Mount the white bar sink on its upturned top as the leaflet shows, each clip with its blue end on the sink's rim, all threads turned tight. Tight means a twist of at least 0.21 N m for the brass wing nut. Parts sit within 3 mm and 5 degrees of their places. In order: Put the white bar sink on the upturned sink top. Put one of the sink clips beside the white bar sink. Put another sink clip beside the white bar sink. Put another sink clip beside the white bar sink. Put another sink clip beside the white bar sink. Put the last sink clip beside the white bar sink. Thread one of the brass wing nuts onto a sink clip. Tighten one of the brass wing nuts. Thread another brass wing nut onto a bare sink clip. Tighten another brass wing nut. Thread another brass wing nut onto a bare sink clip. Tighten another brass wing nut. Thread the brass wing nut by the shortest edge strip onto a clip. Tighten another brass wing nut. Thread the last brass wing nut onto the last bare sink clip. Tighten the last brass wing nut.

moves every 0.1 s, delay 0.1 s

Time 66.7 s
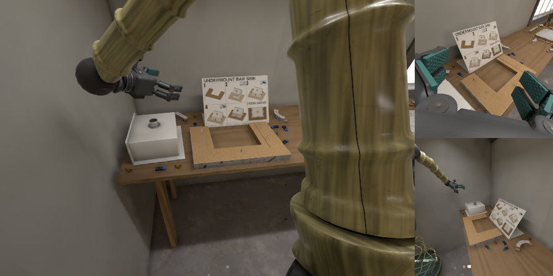C536 R467556404557535574572521434112e530470330 E468536

hold
R500498500
R500494500e500494500
R500488499e499487500
R499482499e499481500
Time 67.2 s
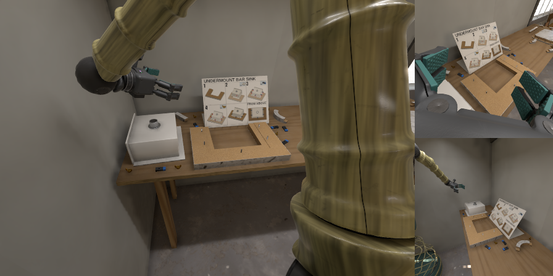C536 R467555404557535574572521434112e530471330 E468536

R499477499e501479500
R500473500e502478498
R501476500e502479499
R500479499e500480500
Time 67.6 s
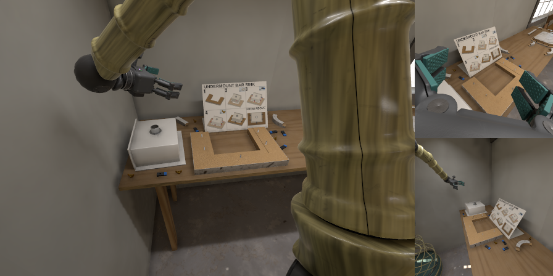C536 R467554404557535574572522434112e530471329 E468536

R499480500e499480500
R499480500e499480500
R500481499e500480500
R500481499e500480500
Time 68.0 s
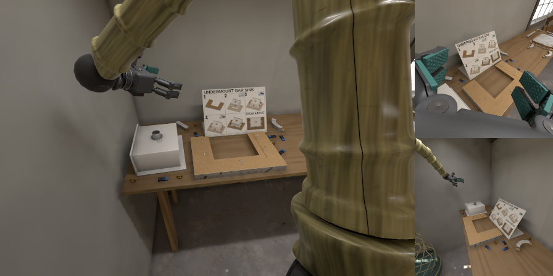C536 R467554404557535574572521434112e531471329 E468536

R500480500e500480500
R500479500e500480500
R500480500e500480500
R500480499e500480500
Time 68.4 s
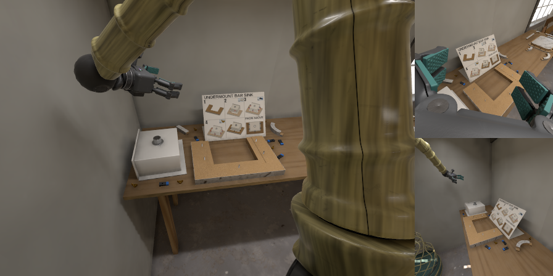C536 R467554404557535574572521434112e531471329 E468536

R500480499e500480500
R500480500e500480500
R500481500e499480501
R499484500e498481502
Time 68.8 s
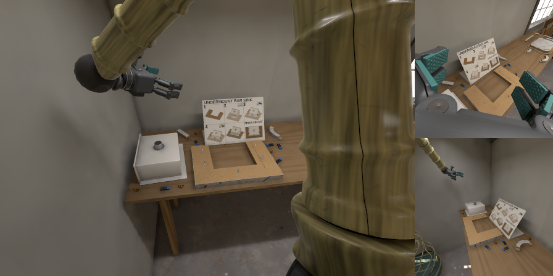C536 R467554404557535574572522434112e531471329 E468536

R499490499e497486503
hold
R500499500
hold
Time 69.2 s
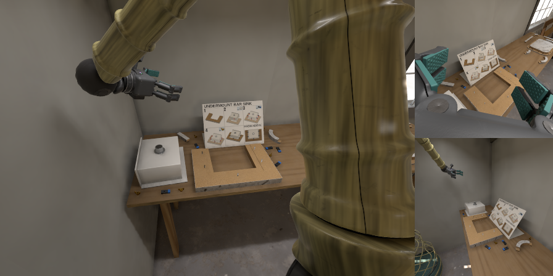C536 R467556404557535574572521434112e530470330 E468536

hold
hold
E502502
E519516
E549542
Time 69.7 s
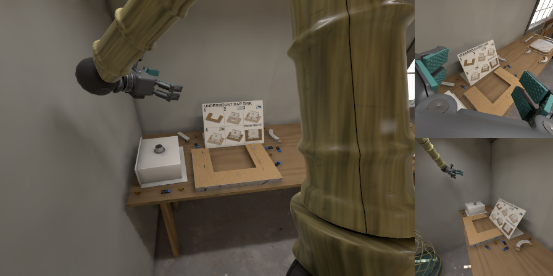C536 R467556404557535574572521434112e530470330 E468536

E582571
E606592
E612598
E599586
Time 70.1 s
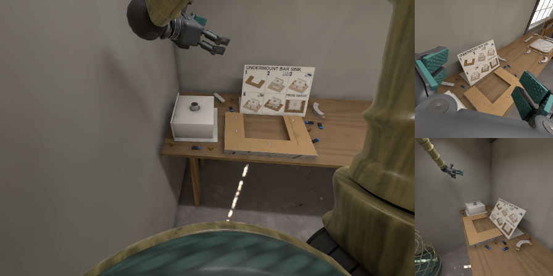C550 R518551409576535555551521416112e557465319 E485551

E567559
hold
hold
hold
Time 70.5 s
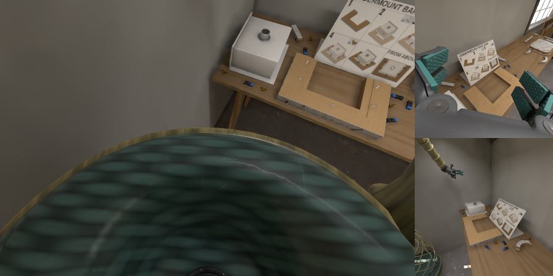C568 R576546396590535526519521404112e583461299 E505568

hold
hold
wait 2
E489488
E466462
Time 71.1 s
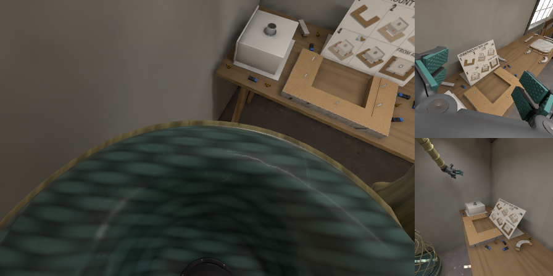C568 R578546395590535525518521404112e584461298 E506569

E438431
E420410
E419409
E438430
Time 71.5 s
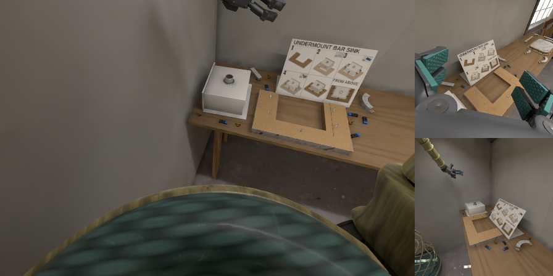C552 R536551406581535547542521412112e566465313 E491552

hold
hold
hold
hold
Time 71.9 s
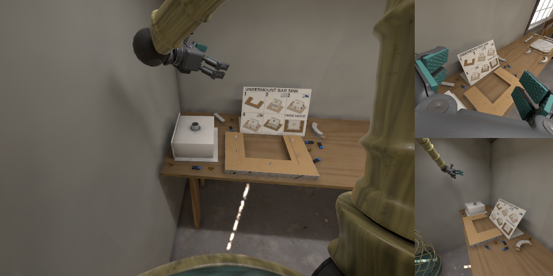C541 R507554408572535560556521420112e552468321 E481541

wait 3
B500500498
B500500490
B500500479
R502500500 B500500468
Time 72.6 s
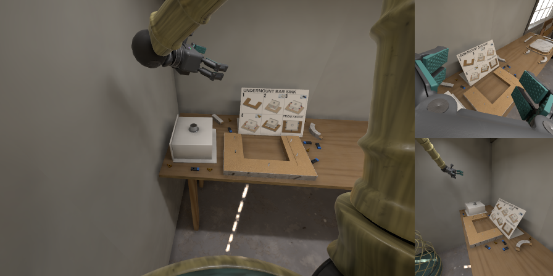C541 R506554408572535560556521420112e552468321 E481541

B500500458
R502500499 B500500449
B500500441
R501499499 B500500434
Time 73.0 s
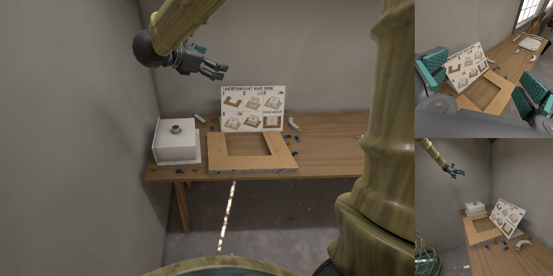C541 R506554408572535560556521420112e552468321 E481541

B500500429
B500500425
B500500422
B500500421
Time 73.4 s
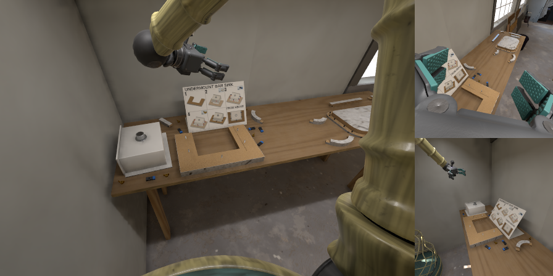C541 R507554408572535560556521420112e552468321 E481541

B500500422
B500500425
B500500429
B500500435
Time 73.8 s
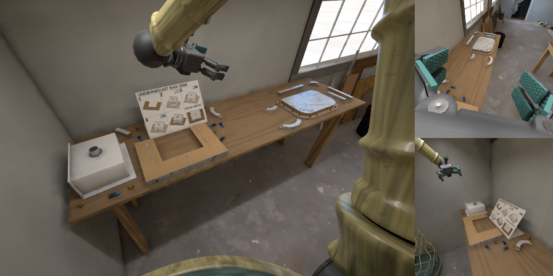C541 R507554408572535560556521420112e552468321 E481541

B500500441
B500500449
B500500458
R498500500 B500500468
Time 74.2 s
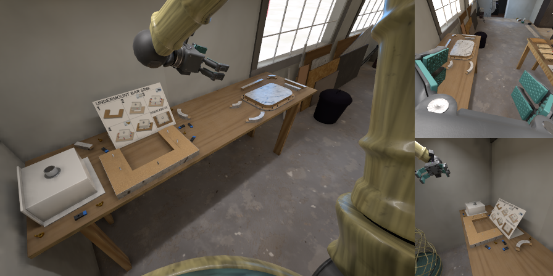C541 R507554408572535560556522420112e552468321 E481541

R497500500 B500500479
B500500490
R497500500 B504500493
B513500484
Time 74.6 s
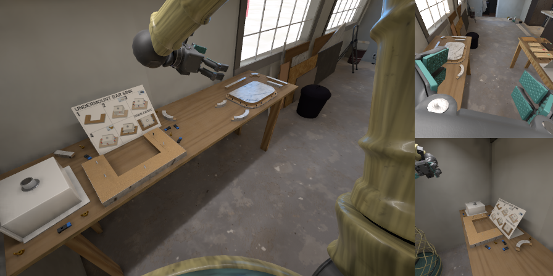C541 R506554408572535560556522420112e551468322 E481541

R500501501 B524499469
B534499456
R503502503 B543498446
R501500502 B550497436
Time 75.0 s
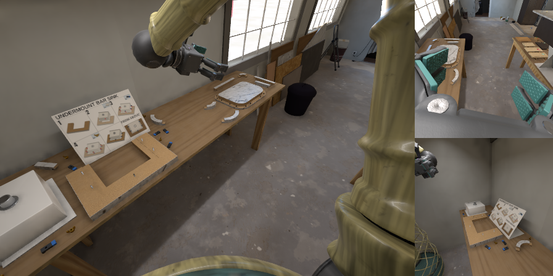C541 R506554408572535560556522420112e552468322 E481541

R501499501 B554497431
B555497430
B555497430
B551497434
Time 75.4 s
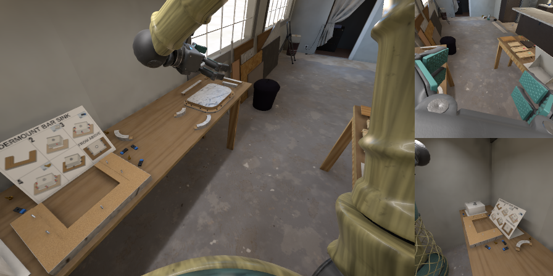C541 R507554408572535560556521420112e552468321 E481541

B545497442
R500499497 B537498453
R499499497 B527499467
B516499481
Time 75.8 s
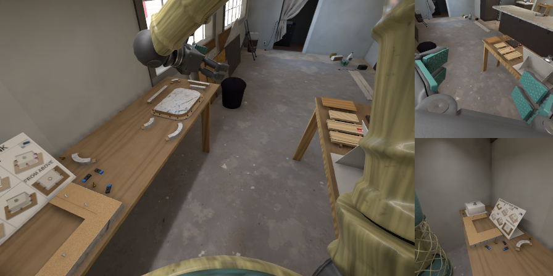C541 R507554408572535560556521420112e552468321 E481541

R497498497
B500500505
B498500515
B497499523
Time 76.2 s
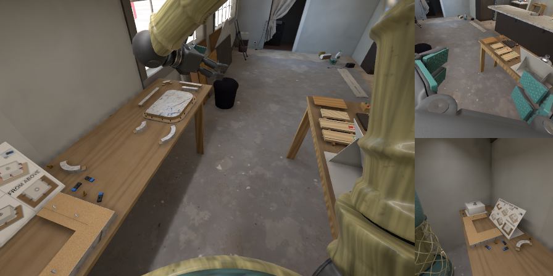C541 R506554408572535560556522420112e551468322 E481541

R498501501 B496499530
R498500500 B495499538
B495499545
R498499499 B494499551
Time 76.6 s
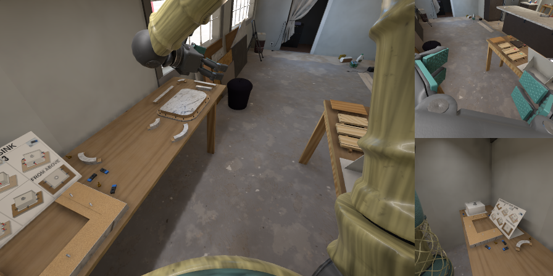C541 R506554408572535560556521420112e551468321 E481541

R498500500 B493499558
B493499564
B493499568
B492499572
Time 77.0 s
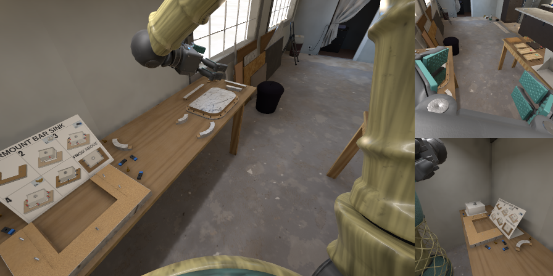C541 R505554408572535560556521420112e551468321 E481541

R499500500 B491499576
B491499579
B492499580
B492499581
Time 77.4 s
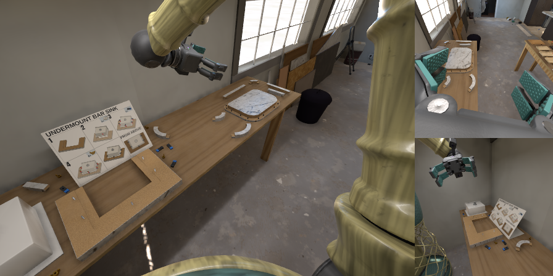C541 R505554408572535560556521420112e551469322 E481541

B491499581
B491499581
R500499498 B492499579
B492499576
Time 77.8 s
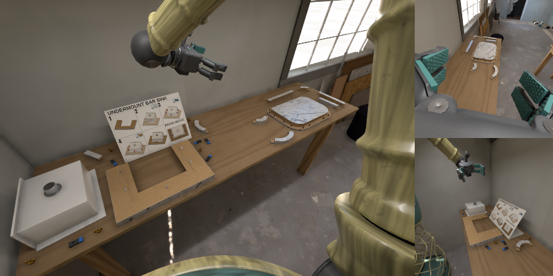C541 R505554408572535560556521420112e551469322 E481541

B492499573
B493499569
B494499564
B494499559
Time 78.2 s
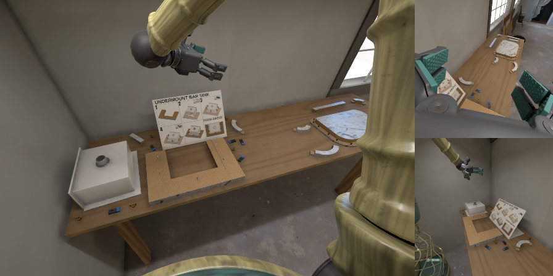C541 R505554408572535560556521420112e551469322 E481541

R501500500 B494499553
B495499546
B496499539
R501500500 B497499531
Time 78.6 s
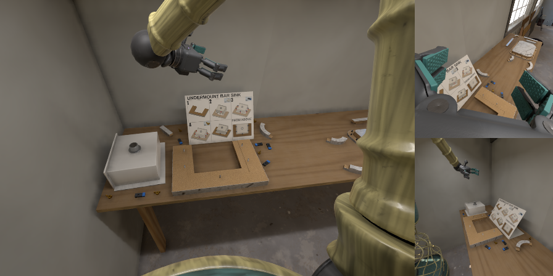C541 R506554408572535560556521420112e551469322 E481541

B498499523
R501500500 B499499516
R502499500
hold
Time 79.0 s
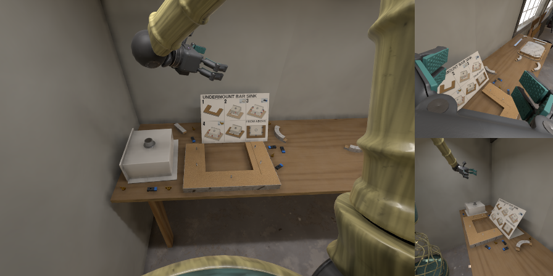C541 R506554408572535560556521420112e551468322 E481541

hold
hold
R499500499
R499500499
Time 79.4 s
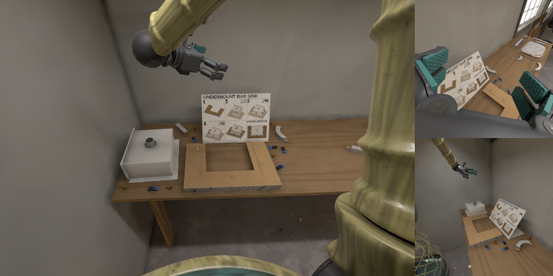C541 R506554408572535560556521420112e551468321 E481541

hold
hold
R495508502499493501473 B500500500
R489518504498485502500
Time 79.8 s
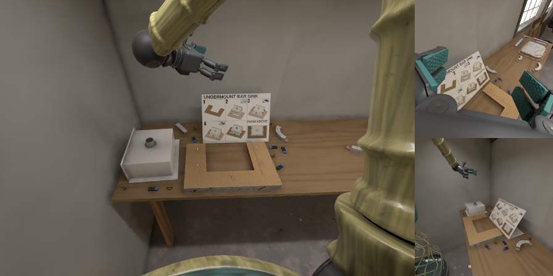C541 R506554408571535561557521421112e551468321 E481541

R483529507497475502500
R476538512496465503500
R469544517493455503500
R464546519492449503500
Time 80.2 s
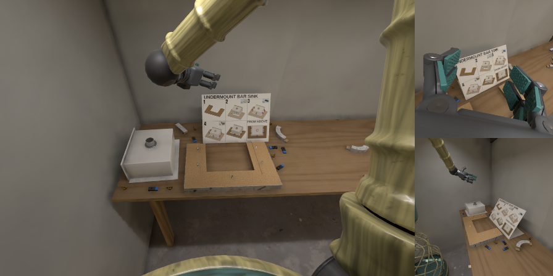C541 R497569413539541582584520450085e561471326 E481541

R466542516492449501500
R469536514492451500500
R471530511492454499500
R474526510493456498500e547539518
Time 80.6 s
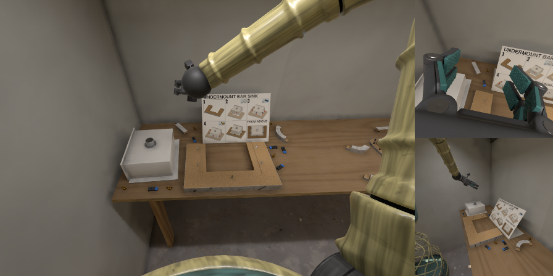C541 R482586420476552582597519517085e586486336 E481541

R477523509494458497500e534536518
R482518508496464497500e512519511
R486512506497470498500e482491501
R487508504498474498500e454471493
